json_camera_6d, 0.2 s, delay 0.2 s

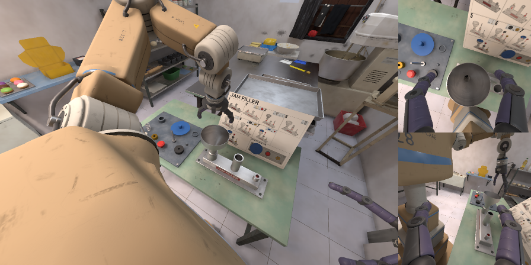R 309 192 288, -91 -18 37, 36 -78 51, 126, tips 0 -74 146, 0 74 147. L 68 -61 570, 11 38 92, 97 16 -18, 118, tips 0 68 146, 0 -67 147. Base. Head 54 47. Camera 1438, 0 -69 -73
{"right": {"position": [0.309, 0.192, 0.288], "rotation": [-0.194, -0.597, -0.778, 0.363, -0.781, 0.509], "gripper": 0.126, "thumb": [0.000, -0.074, 0.146], "index": [0.000, 0.074, 0.147]}, "left": {"position": [0.068, -0.061, 0.570], "rotation": [0.212, -0.913, 0.349, 0.971, 0.157, -0.177], "gripper": 0.118, "thumb": [0.000, 0.068, 0.146], "index": [0.000, -0.067, 0.147]}, "base": [0.000, 0.000, 0.000], "head": [0.934, 0.812]}

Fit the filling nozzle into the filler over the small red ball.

{"right": {"position": [0.309, 0.191, 0.289], "rotation": [-0.195, -0.597, -0.778, 0.363, -0.781, 0.509], "gripper": 0.126, "thumb": [0.000, -0.074, 0.146], "index": [0.000, 0.074, 0.147]}, "left": {"position": [0.035, -0.082, 0.663], "rotation": [0.311, -0.895, 0.321, 0.938, 0.235, -0.253], "gripper": 0.089, "thumb": [0.000, 0.057, 0.146], "index": [0.000, -0.046, 0.147]}, "base": [0.000, 0.000, 0.000], "head": [0.934, 0.812]}
